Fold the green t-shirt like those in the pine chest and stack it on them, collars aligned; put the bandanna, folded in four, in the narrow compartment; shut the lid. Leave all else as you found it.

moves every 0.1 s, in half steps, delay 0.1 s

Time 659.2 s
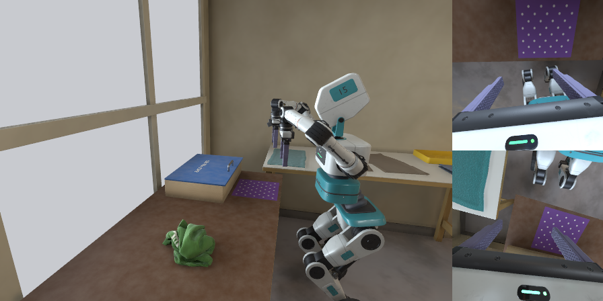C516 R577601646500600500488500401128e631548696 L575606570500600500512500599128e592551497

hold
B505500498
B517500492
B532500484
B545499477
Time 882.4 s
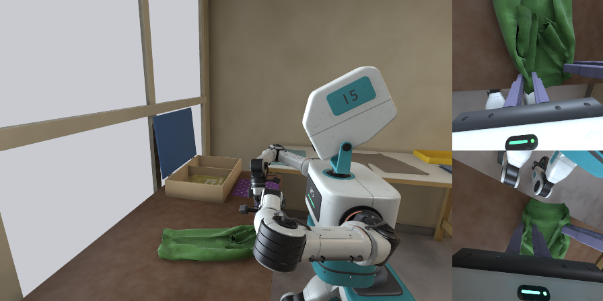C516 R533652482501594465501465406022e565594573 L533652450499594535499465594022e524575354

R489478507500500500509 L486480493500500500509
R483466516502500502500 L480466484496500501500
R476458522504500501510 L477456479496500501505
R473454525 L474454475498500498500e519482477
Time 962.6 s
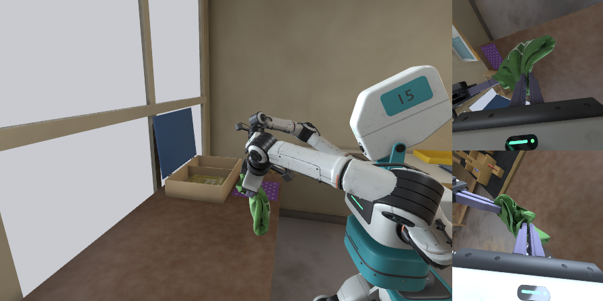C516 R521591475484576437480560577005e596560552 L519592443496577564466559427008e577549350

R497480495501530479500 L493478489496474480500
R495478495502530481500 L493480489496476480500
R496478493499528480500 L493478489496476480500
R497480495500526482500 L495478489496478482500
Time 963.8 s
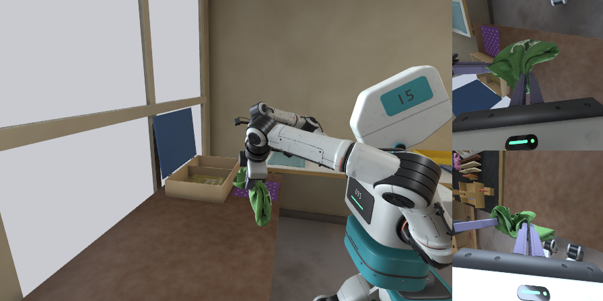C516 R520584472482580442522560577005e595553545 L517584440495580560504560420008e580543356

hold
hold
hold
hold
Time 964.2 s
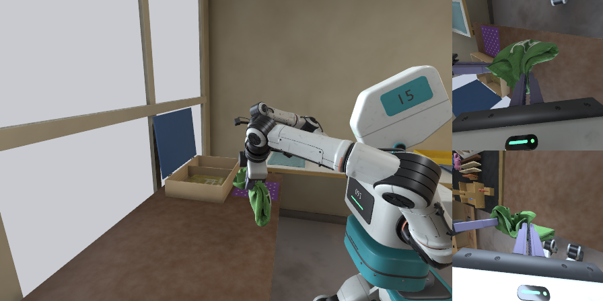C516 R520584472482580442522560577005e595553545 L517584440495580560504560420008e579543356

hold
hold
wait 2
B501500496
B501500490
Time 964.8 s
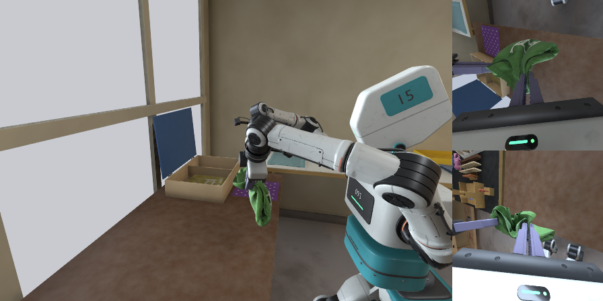C516 R520584472482580442522560577005e595553545 L517584440495580560504560420008e579543356

B500500483
B500500475
R501500504 B500500468
B500500462
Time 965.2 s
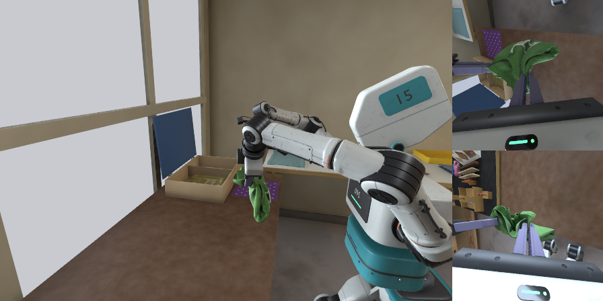C516 R522584480479580444526560575005e600553547 L517584448499580560499560420008e575543359

L500500500 B500500456
B500500450
R501502506 B500500444
L500502500 B500500439
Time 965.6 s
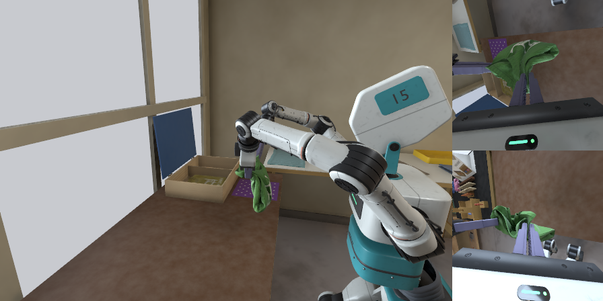C516 R529584497471580447537560571005e615553553 L519584467508580560488560421008e565543370

B500500435
B500500431
B500500427
R503502503502502500500 L500500500 B500500423
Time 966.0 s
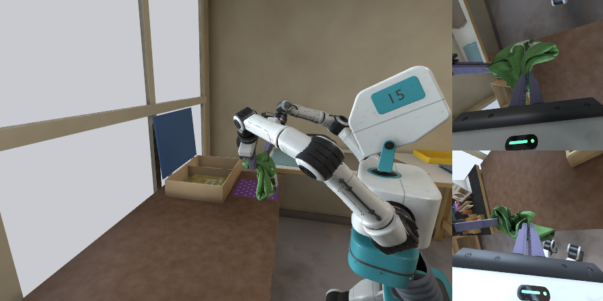C516 R543584521460580454551560562005e638553558 L527584493520580557472560425008e552543388

B500500421
B500500420
B500500419
B500500418
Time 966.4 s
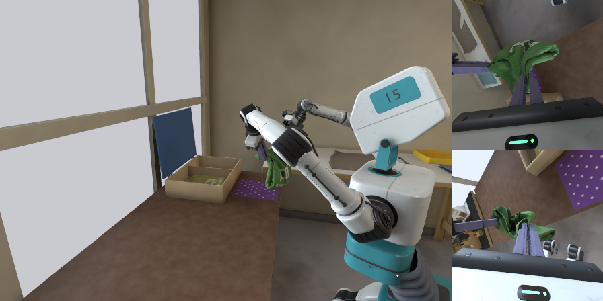C516 R566584544450580466564560547005e667553557 L544584521533580550454560434008e542543413

B500500418
B500500419
B500500420
B500500422
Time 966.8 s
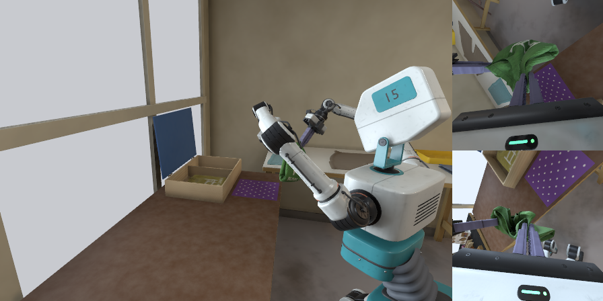C516 R595584562443580480574560529005e695553548 L567584545545580540439560448008e539543441

B500500425
B500500428
B500500432
B500500436
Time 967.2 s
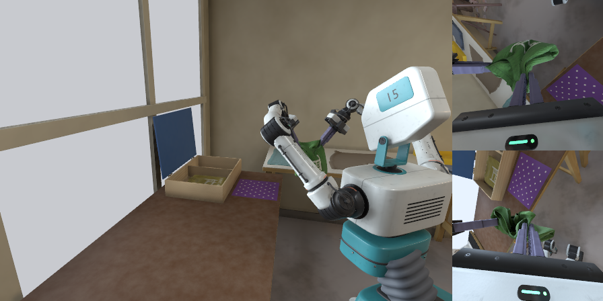C516 R627584571440580495579560510005e724553530 L596584562553580527428560465008e543543472

R500498500 L498500498 B500500441
B500500446
B500500452
R500500500 B500500458
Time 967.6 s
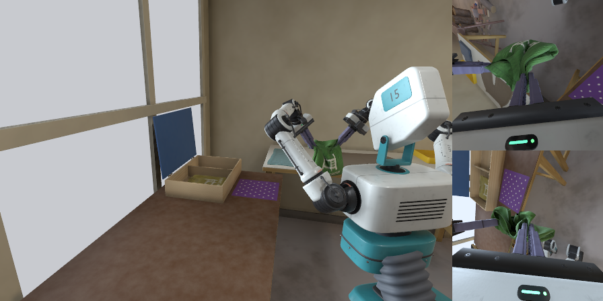C516 R647584573440580504580560498005e735553519 L615584568557580519423560476008e548543485

B500500465
B500500471
L496500501 B500500478
R500500500 B500500485
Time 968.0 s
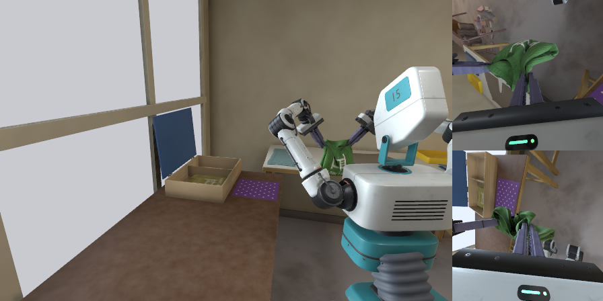C516 R662584572441580510579560489005e744553508 L629584571559580513421560485008e554543498

R498500500 L496500499 B500500492
B502500498
B510500501
L498502502 B521500501
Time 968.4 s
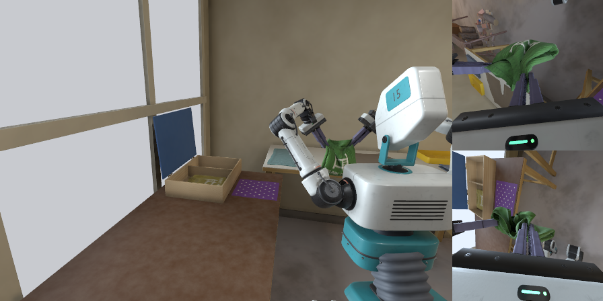C516 R663584573441580511579560488005e745553507 L631584572559580512421560486008e555543499

B532500500
B542500500
B550500500
B556500500
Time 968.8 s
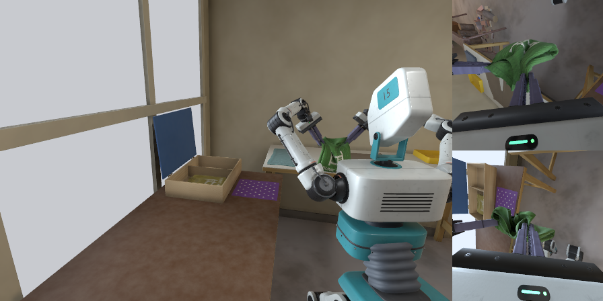C516 R663584588441580511579560488005e745553520 L630584587559580512421560486008e555543512

B561500500
B564500501
B565500501
B564500500
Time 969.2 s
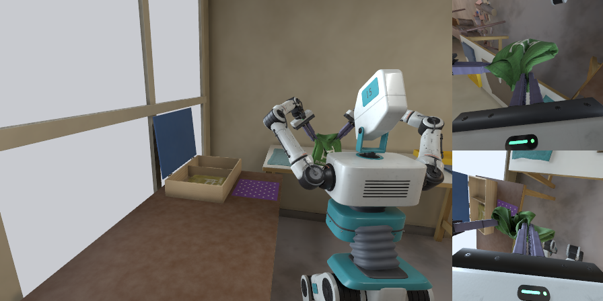C516 R662584616441580511579560488005e744553547 L630584615559580512421560486008e554544539

R502500500500500500500 B561500500
B556500501
B550500501
B542500500
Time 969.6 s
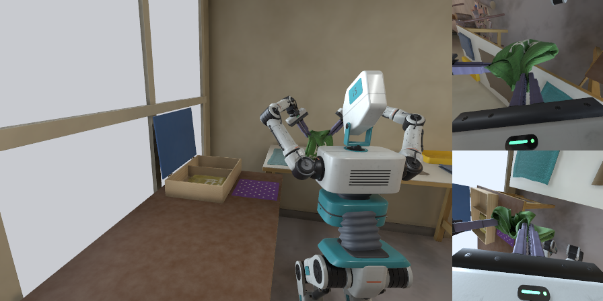C516 R661584645441580511579560489005e744553580 L629584644559580512421560486008e554544571

B533500500
B522500500
B511500500
B503500502
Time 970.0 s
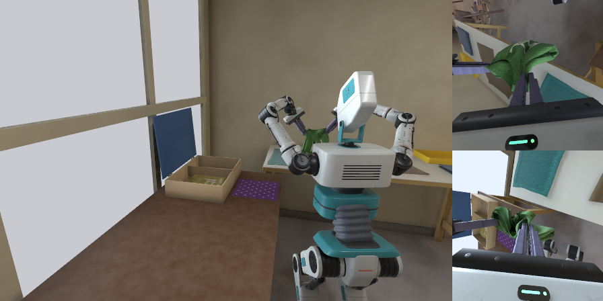C516 R661584656441580511579560488005e744553590 L629584655559580512421560486008e554544581

B501500507
B503500515
B506500523
L496500501 B508500530
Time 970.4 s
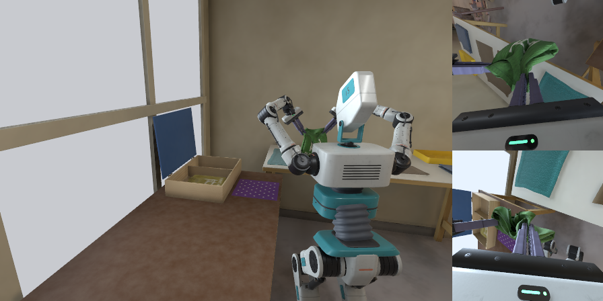C516 R657584657440580509579560491005e742553593 L625584655558580514422560484008e552544580

R498500500 B510500537
R498500500500500498500 B511500545
B512501551
L498500498 B514501557
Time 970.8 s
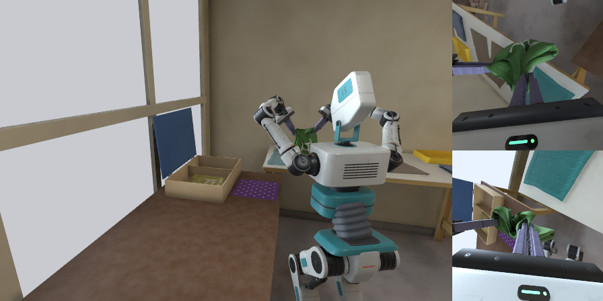C516 R640584661440580501580560501005e733553607 L609584656556580521424560474008e546544573

L498500498 B515501562
R500500500 B516501567
L498500498 B517501571
R500500500500500500500 B517501575
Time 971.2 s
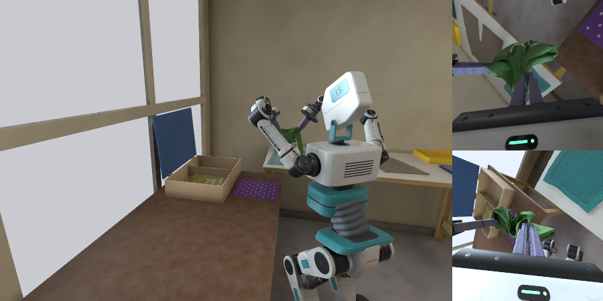C516 R608584664441580488578560519005e709553634 L579584651550580533432560458008e536544555

L498500498498500500495 B518501577
B519501579
B519502581
B519502582
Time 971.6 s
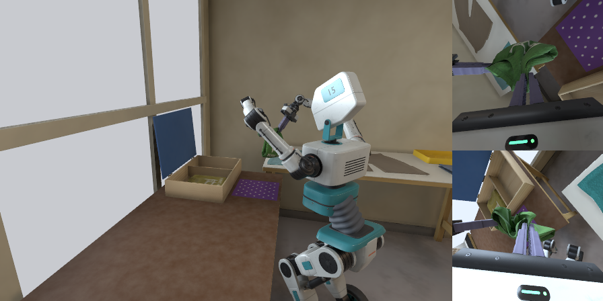C516 R579584660445580475572560535005e687553650 L553584641542580543443560444008e532544541

B519501581
B519501580
R502498502 B519501578
B518502576
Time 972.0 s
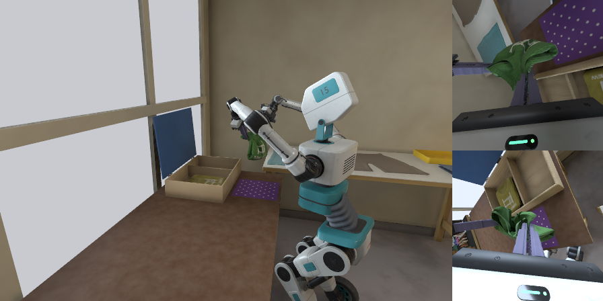C516 R546584647453580462561560552005e653553664 L526584622530580552458560432005e530544520

B517502573
B516501569
B515500564
B514500559
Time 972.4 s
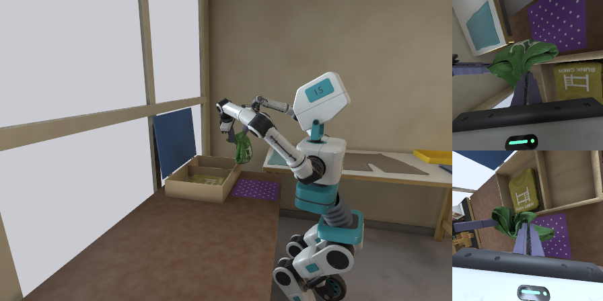C516 R521584629463580453548560564005e621553670 L506584600518580557474560424005e533544501

L500500500 B513501553
B511501547
R503498503 B510501541
R503498503 L502498500 B508500534
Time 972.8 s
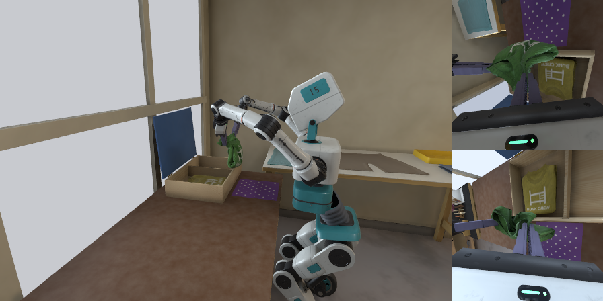C516 R505584613471580448538560571005e596553669 L495584582509580559487560421005e538544488

B506500526
B504500518
R503498503 L500500500 B503500511
L500500502
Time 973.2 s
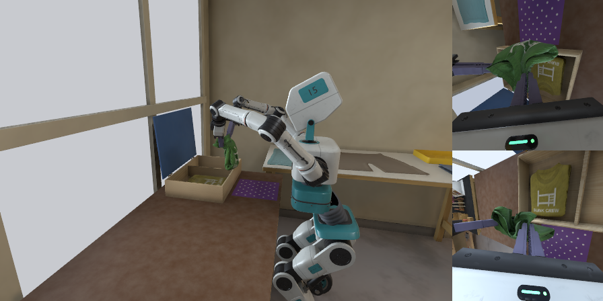C516 R499584605474580446532560573005e584553667 L491584574504580560492560420005e541544482

R501500504
hold
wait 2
R500500500500500500500 L500500500
hold
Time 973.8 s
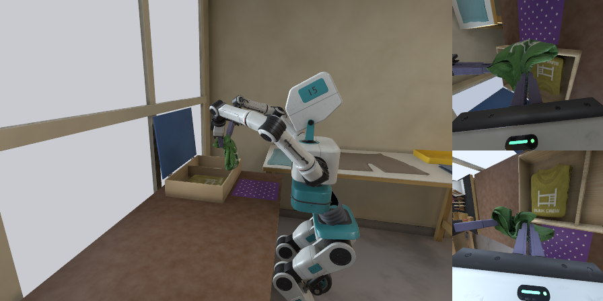C516 R499584605474580445532560573005e583553667 L491584574504580560493560420005e541544482

hold
hold
L500500498500500500500
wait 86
R471506509 L471506507
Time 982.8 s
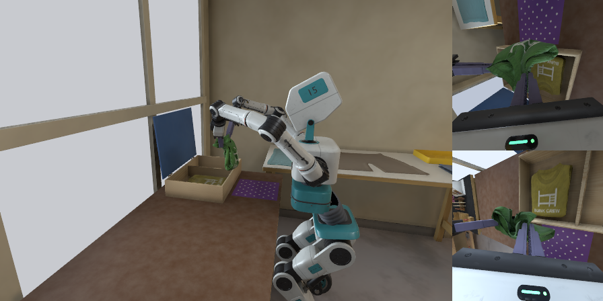C516 R499584605474580445532561573005e583553667 L491584574504580560492560420005e541544482

R444514517502498502500 L441514513498500502500
R440524518 L436526515
R454528514502498502500 L451528511500500502500
R467534509 L469532507500500502500
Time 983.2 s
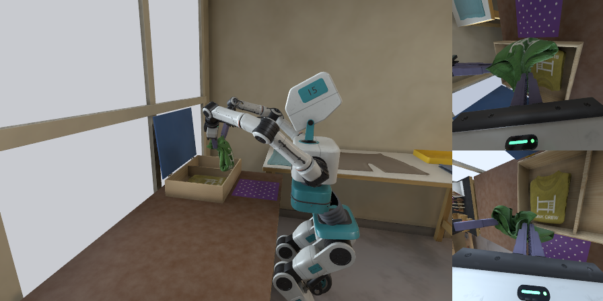C516 R489587607475580445531560574005e576556663 L481587576504580559491559420005e536547489

R477542507504498501500 L477542505498500502500
R483550506 L480550502497502503500e482526500
R487552505502498502500 L486552501
R489550505503500503500 L488548501498500502500
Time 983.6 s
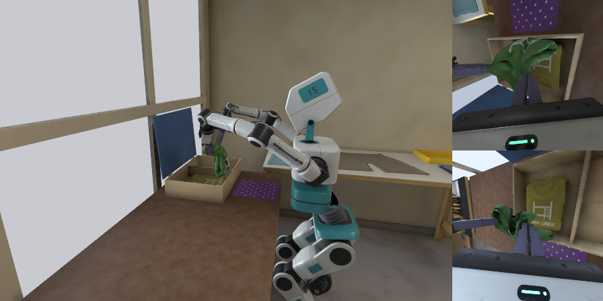C516 R484596609475581446530559575005e571560662 L476596578504581559489559420005e531553491

R491544506 L490542500
R493538506502500502500 L492538500500498502500
R489536505503500503500 L488538503501498504500
R477536507503500505500 L477536505499500506500
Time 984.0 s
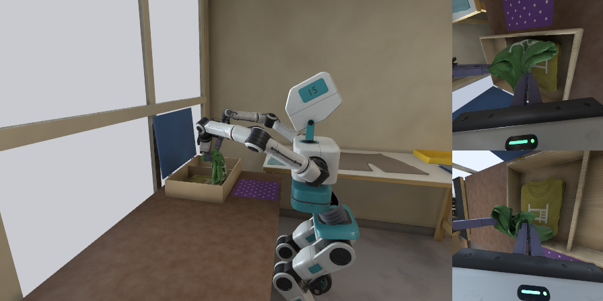C516 R481606609474581447529559576005e571564664 L473606578503581559488559420005e529557490

R464534512503500505500 L463532508499500506500
R454532514503500505500 L453530511499498506500
R450530515506500507500 L451532511497498507500
R456530512506502507500 L455532510497498507500
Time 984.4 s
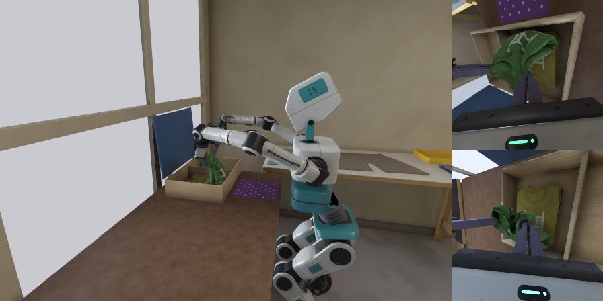C516 R474614611472581448527558577005e566568662 L466614580499581559486558420005e526562494

R463534510505502505500 L461532509497498507500
R468534511505502505500 L467532508499498506500
R470534511505502505500 L469534507497498507500
R473536508505500505500 L472536504497498507500
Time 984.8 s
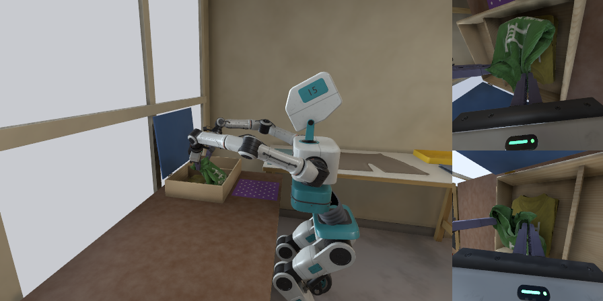C516 R465621613468581451525557578005e561573657 L458621582496581558484557419005e522568501

R477534507505500505500 L478534503497498507500
R487520505 L486520501
hold
hold
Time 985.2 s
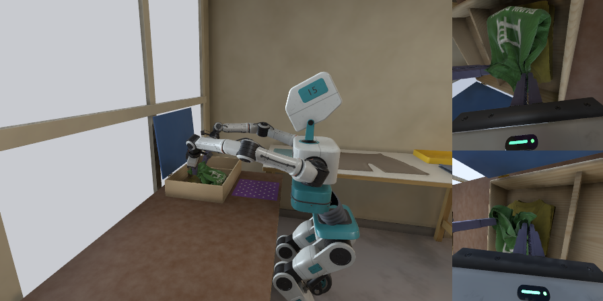C516 R461628614466582453524556580005e558577654 L453628583492582557482555418005e521572504

R500498502502500500500
hold
R500500502
hold
